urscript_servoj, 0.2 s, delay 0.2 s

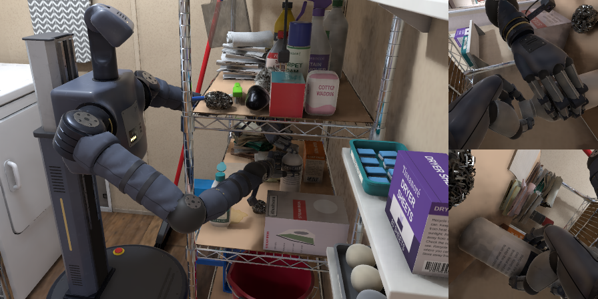R joints 61 16 -81 83 -110 11 88, 613 156 742, 85 46 -24, -49 87 -7, 63, tips 15 10 124, 21 88 126, 4 88 125, -12 87 121, -27 85 110. L joints 50 51 -48 114 52 -45 -50, 616 162 822, 85 8 -53, -9 100 0, 16, tips 16 -26 124, 15 -69 126, 7 -44 63, -10 -42 56, -22 -41 51. Torso joints 484. Camera 551 -1037 1347, -13 90 -41, 99 15 1
servoj([1.0727, 0.2758, -1.4077, 1.4451, -1.9246, 0.1903, 1.5348]) # right
rq_move(88) # right
set_thumb([0.015, 0.010, 0.124]) # right
set_index([0.021, 0.088, 0.126]) # right
set_middle([0.004, 0.088, 0.125]) # right
set_ring([-0.012, 0.087, 0.121]) # right
set_little([-0.027, 0.085, 0.110]) # right
servoj([0.8758, 0.8881, -0.8392, 1.9878, 0.9056, -0.7781, -0.8642]) # left
rq_move(214) # left
set_thumb([0.016, -0.026, 0.124]) # left
set_index([0.015, -0.069, 0.126]) # left
set_middle([0.007, -0.044, 0.063]) # left
set_ring([-0.010, -0.042, 0.056]) # left
set_little([-0.022, -0.041, 0.051]) # left
set_torso([0.484])

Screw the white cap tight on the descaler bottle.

servoj([1.0745, 0.2759, -1.4102, 1.4439, -1.9183, 0.1873, 1.5328]) # right
rq_move(128) # right
set_thumb([0.018, 0.050, 0.114]) # right
set_index([0.020, 0.067, 0.124]) # right
set_middle([0.004, 0.075, 0.123]) # right
set_ring([-0.012, 0.080, 0.121]) # right
set_little([-0.028, 0.086, 0.110]) # right
servoj([0.9447, 0.9478, -0.8804, 1.8195, 1.5970, -0.7097, -1.5750]) # left
rq_move(254) # left
set_thumb([0.019, -0.062, 0.109]) # left
set_index([0.022, -0.029, 0.107]) # left
set_middle([0.007, -0.045, 0.063]) # left
set_ring([-0.011, -0.042, 0.056]) # left
set_little([-0.021, -0.041, 0.051]) # left
